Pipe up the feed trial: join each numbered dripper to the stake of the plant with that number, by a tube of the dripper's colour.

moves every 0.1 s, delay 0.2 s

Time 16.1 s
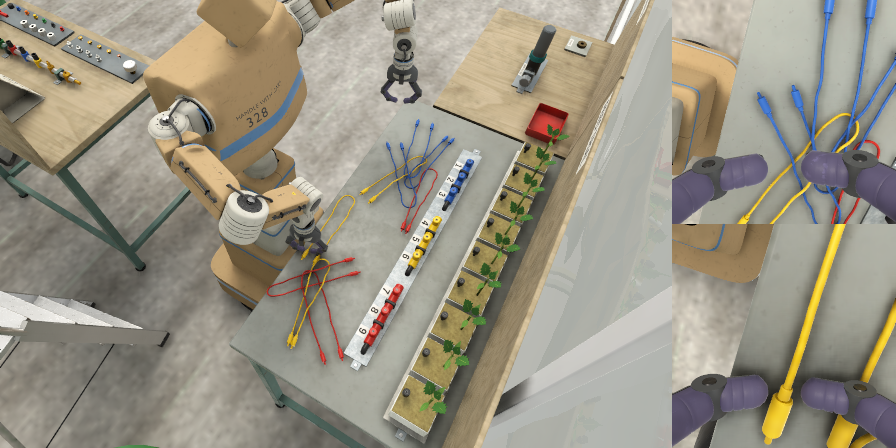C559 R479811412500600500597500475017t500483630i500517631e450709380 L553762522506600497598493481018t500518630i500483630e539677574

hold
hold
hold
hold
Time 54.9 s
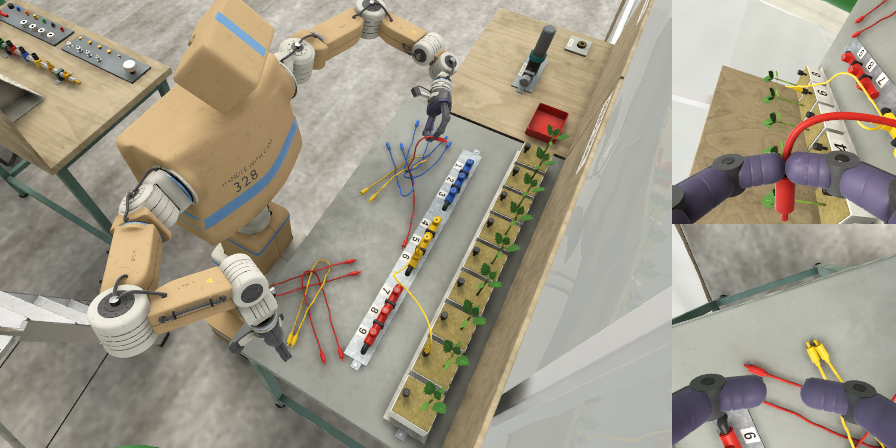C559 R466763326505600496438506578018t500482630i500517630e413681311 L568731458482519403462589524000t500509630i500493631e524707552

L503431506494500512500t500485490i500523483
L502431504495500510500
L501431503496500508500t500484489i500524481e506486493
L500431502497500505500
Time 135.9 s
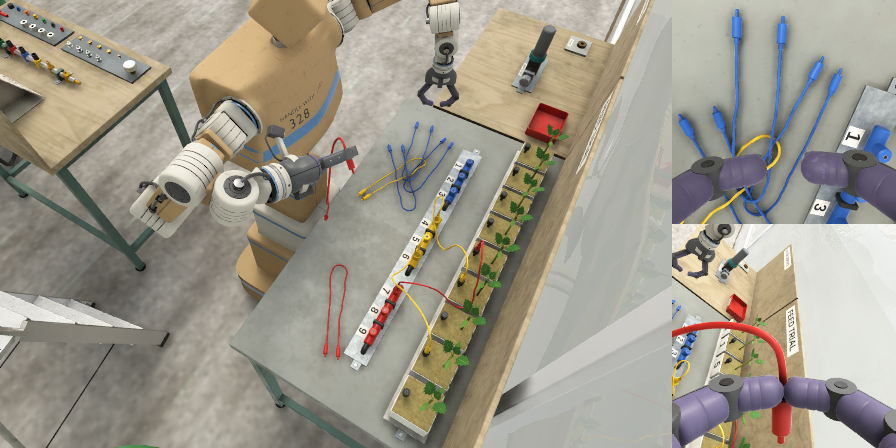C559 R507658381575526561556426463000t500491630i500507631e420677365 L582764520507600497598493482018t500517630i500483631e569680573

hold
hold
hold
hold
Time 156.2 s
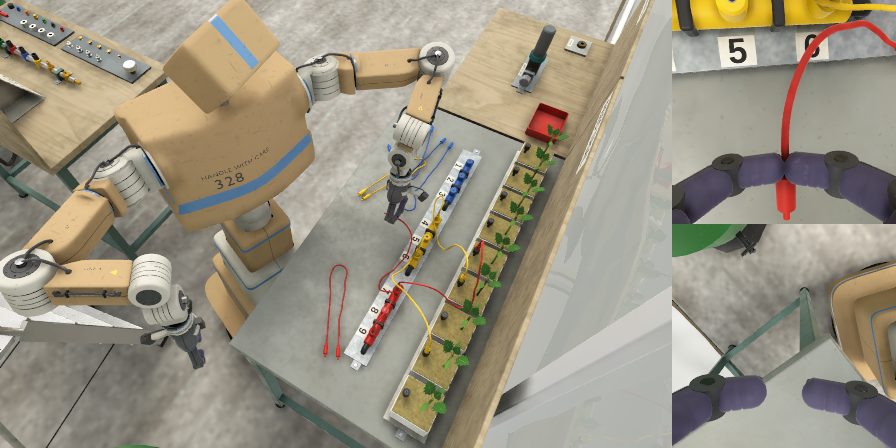C559 R422764324504600495470506595019t500482630i500518630e368683330 L546786426501596472454476415000t500508630i500493631e564699491

L507478479485449521500t500480483i500531472
L507480479485451524500
L507482479484452525500t500479482i500532470
L507482479484453527500e498502509
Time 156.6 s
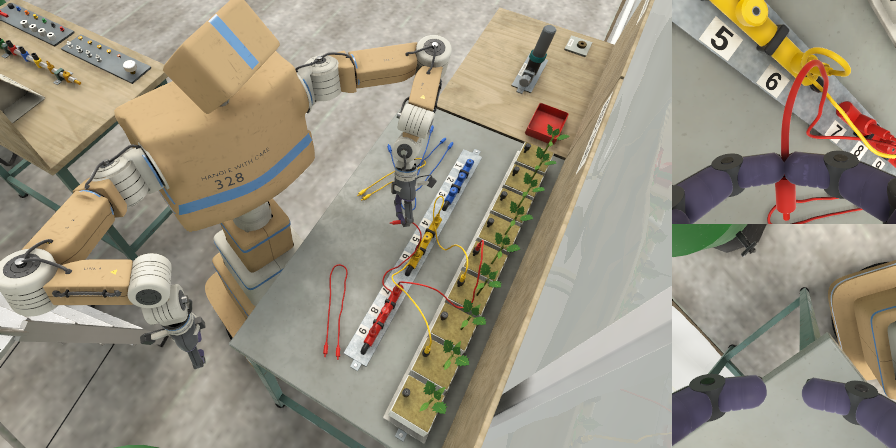C559 R422763324504600494470507595019t500482630i500518630e368683330 L549777416503589454529455416000t500508630i500493631e563700498

L506483478484454529500t500478482i500533469
L507484477484455532500
L506486478484457532500t500477480i500534467
L507487478484458534500
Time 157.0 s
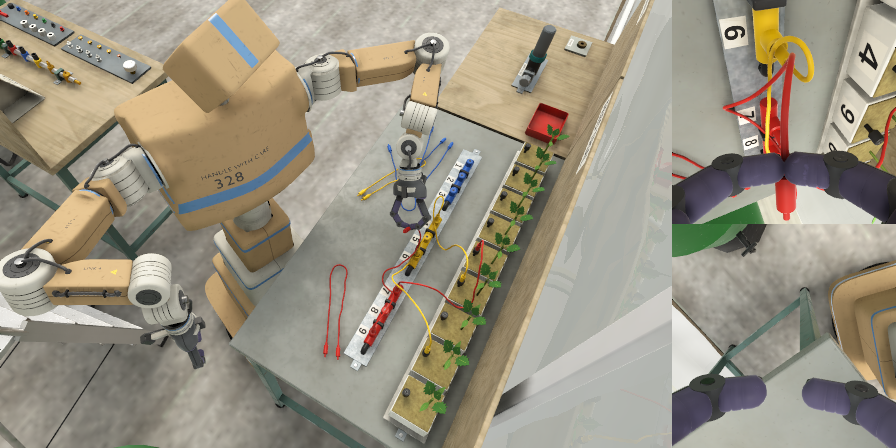C559 R422763324504600494470507595019t500482630i500518630e368683330 L552770407506578438587466466000t500508630i500493631e563701502

L506488478483459535500i500535465
L506489478482460536500t500476479i500535464
L506491478481461538500
L507493477480463538500t500475478i500536463e502508488
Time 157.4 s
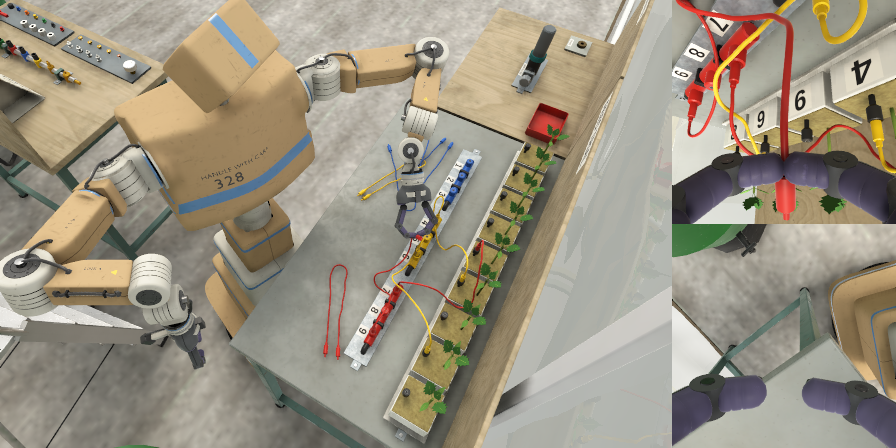C559 R422763324504600494470507595019t500482630i500518630e368683330 L556765397512566426596512526000t500508630i500493631e563704502

L507494476479464540500t500475477i500536462
L506494477479466539500i500537461
L506496477478467541500
L506498476476469542500t500474476i500538459
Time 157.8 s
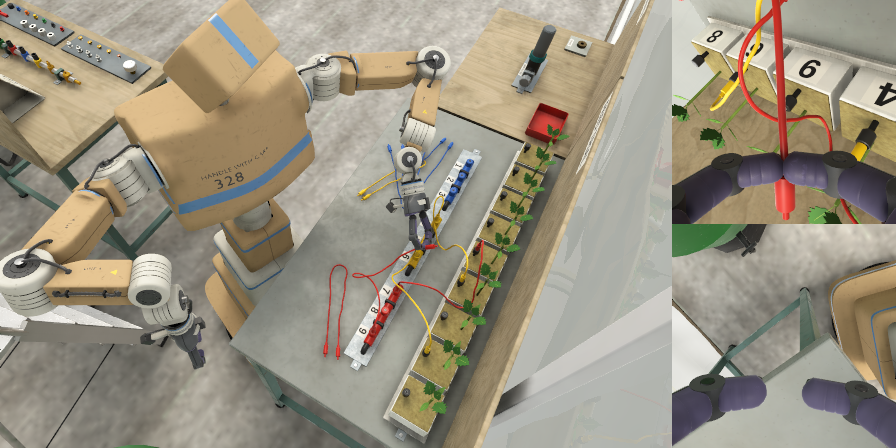C559 R422763324504600494470507595019t500482630i500518630e368683330 L559762387521553418551566555000t500507630i500493631e563708497

L507499476474470542500
L507500476473472542500e497527477
L507501476472474541500e495528474
L507502475470477541500e492531473
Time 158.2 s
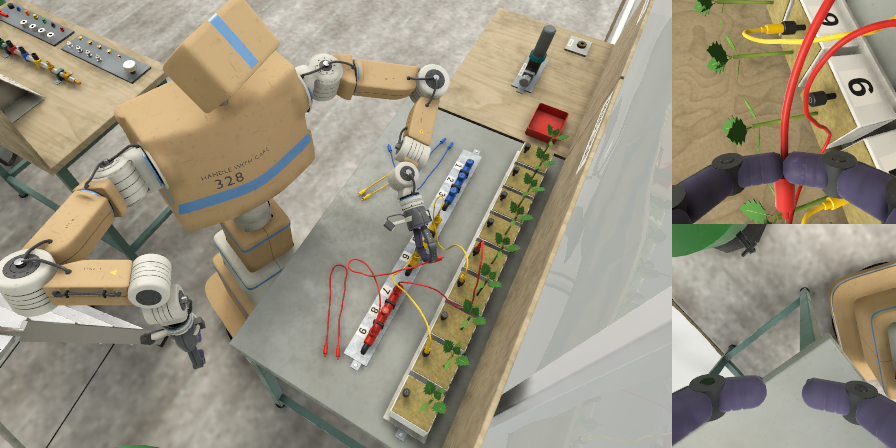C559 R422763324504600494470507595019t500482630i500518630e368683330 L563762377531539413480592534000t500507630i500493632e563716490

L507503474469479542500
L508504473467482541500
L509505471465484541500
L510507469465488537500e474540467
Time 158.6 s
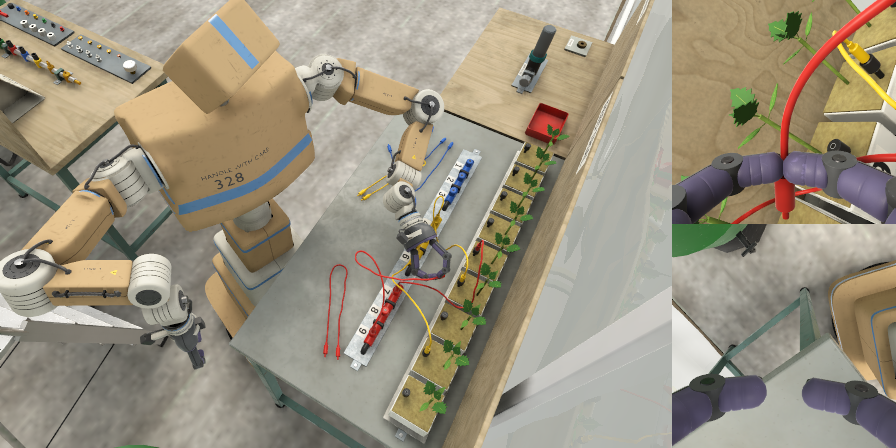C559 R422763324504600494470507595019t500482630i500518630e368683330 L566763366541524412427566484000t500507630i500493632e561728481

L511509470467491532500e471535465
L509510475475495521500
L506508484486498510500
L503504491493500503500
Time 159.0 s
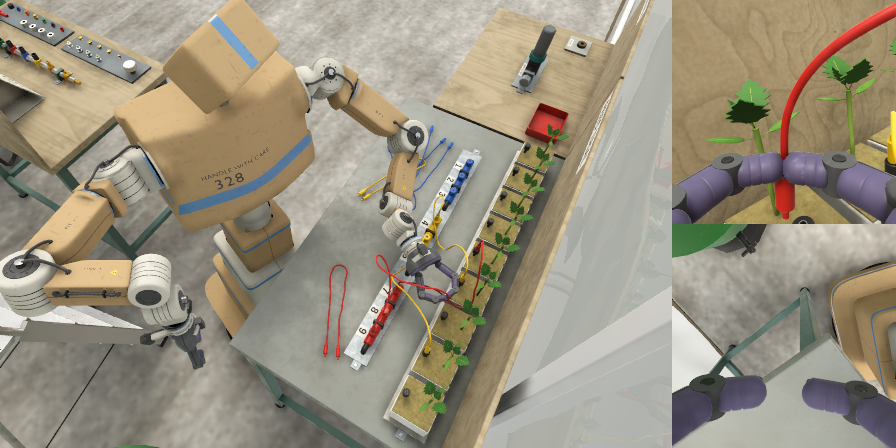C559 R422763324504600494470507595019t500482630i500518630e368683330 L571767353548504413413509452000t500507630i500493632e551744468

hold
hold
hold
hold
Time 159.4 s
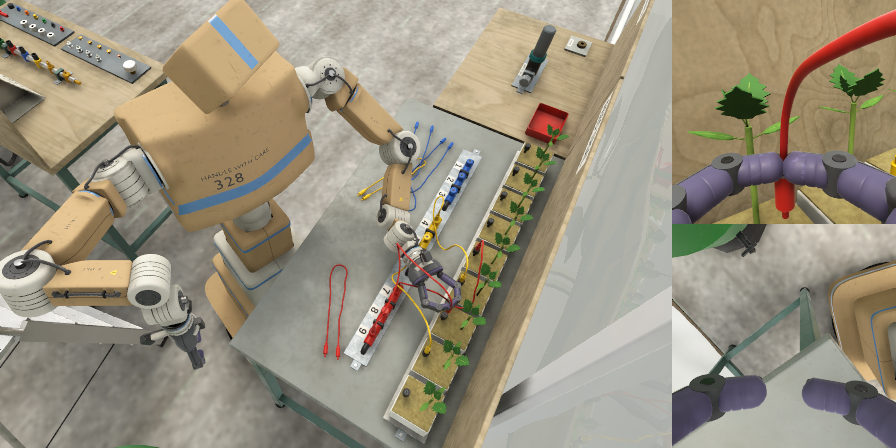C559 R422763324504600494470507595019t500482630i500518630e368683330 L573768350549499413413500451000t500507630i500493632e546749463

hold
L500497501
hold
hold
hold
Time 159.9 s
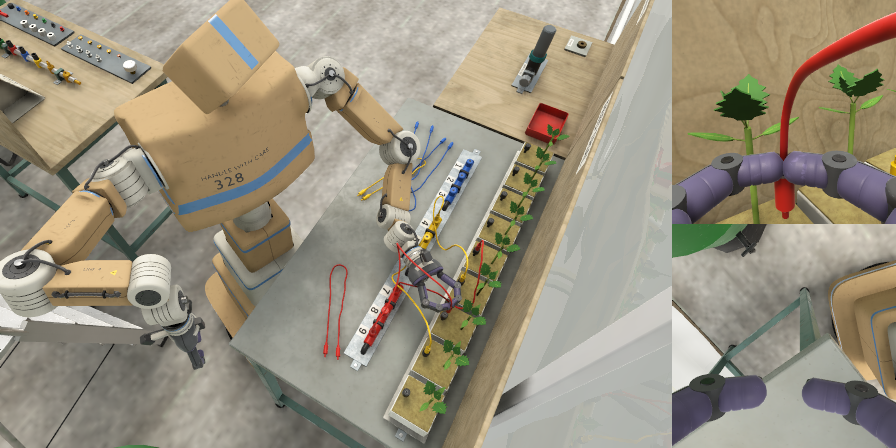C559 R422764324504600494470507595019t500482630i500518630e368683330 L573768350549499413413500451000t500507630i500493632e546749463

hold
L498504503
L497509505
L497511504
L498509502
L499507501
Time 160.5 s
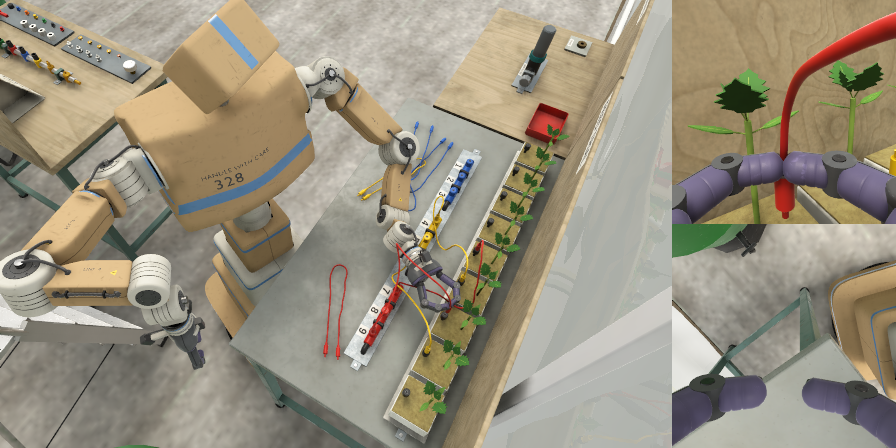C559 R422764324504600494470507595019t500482630i500518630e368683330 L572770351549499413413500451000t500507630i500493632e545750463

L500504500
L501502499
L501502499
L500503501
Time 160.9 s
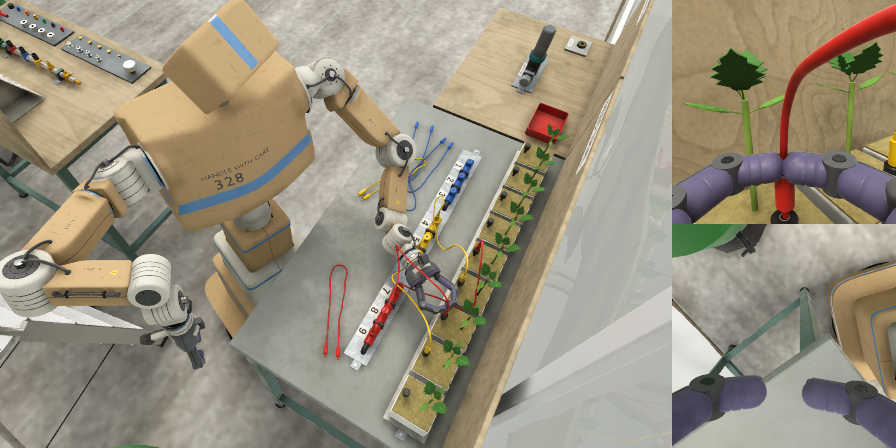C559 R422764324504600494470507595019t500482630i500518630e368683330 L572774351549499413413500451000t500507630i500493632e543751462

L499504502
L499507502
L499511502
L499516503
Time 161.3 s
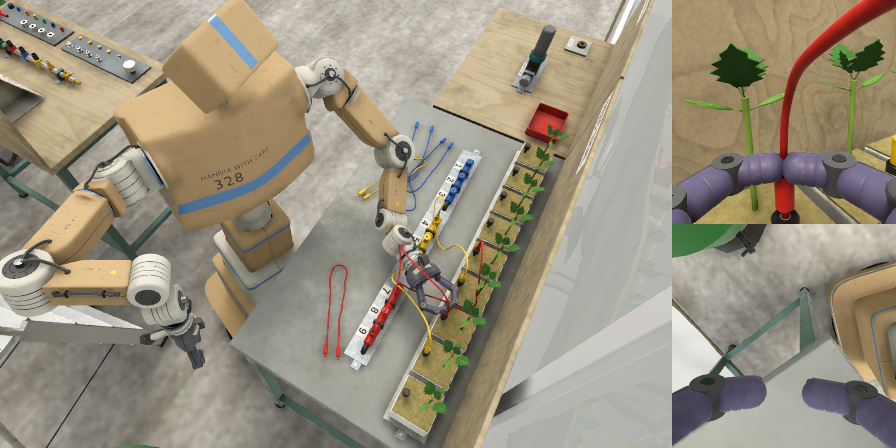C559 R422763324504600494470507595019t500482630i500518630e368683330 L572774350549498413413500451000t500507630i500493632e542752462

L499520503
L498520503
L499515503
L499510502
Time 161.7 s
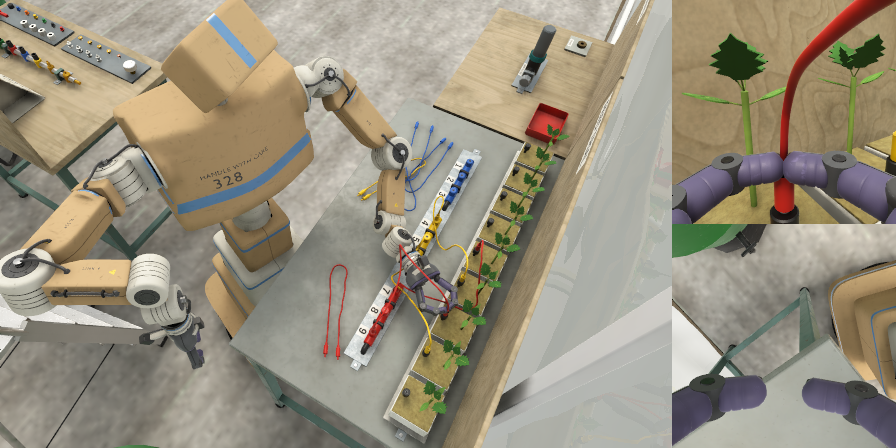C559 R422763324504600494470507595019t500482630i500518630e368683330 L572776350549497413413500451000t500507630i500493632e540753461

L500504501e503496500
L500500501
L500498501
L500497501
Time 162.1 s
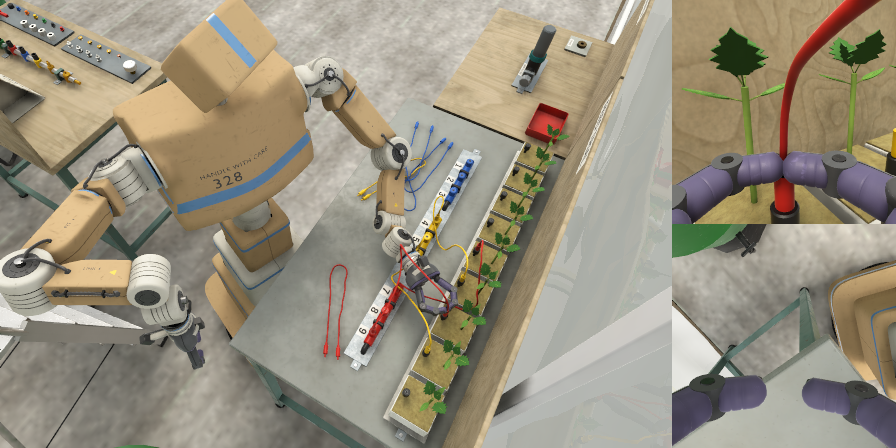C559 R422764324504600495470507595019t500482630i500518630e368683330 L572776350549498413413500451000t500507630i500492632e541753461

hold
hold
L499501501
L499504501
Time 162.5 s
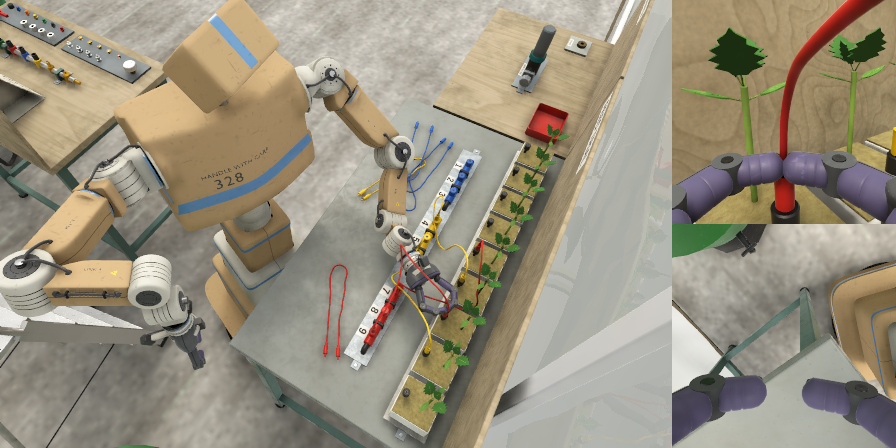C559 R422764324504600495470507595019t500482630i500518630e368683330 L572776350549499413413500451000t500507630i500492632e542752461

L499505501
hold
L500502501
L500499501
